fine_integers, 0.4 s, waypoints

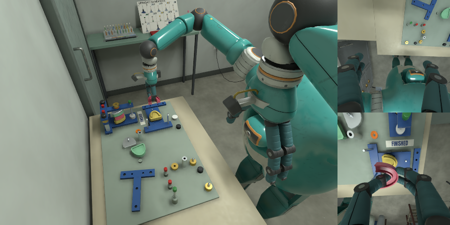R 428 -407 149, 0 0 -100, 0 -100 0, 8, tips 0 -13 145, 12 12 147, -12 12 146. L 342 146 406, 0 0 -100, 0 -100 0, 126, tips 0 75 145, 12 -74 147, -12 -74 147. Base. Camera 565 336 707, -21 -72 -66, -95 30 -2
42785,-40683,14940,31414,64,55,783,0,-1331,14476,1151,1163,14673,-1151,1162,14613,34166,14561,40585,31385,23,21,12610,0,7514,14544,1151,-7404,14655,-1152,-7405,14655,0,0,0

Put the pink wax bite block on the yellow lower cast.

42783,-40803,8555,31395,89,-3,0,0,-202,13969,1152,176,14282,-1152,284,14239,34234,14585,40593,31392,22,16,12610,0,7514,14544,1152,-7404,14655,-1151,-7405,14655,2,0,-1
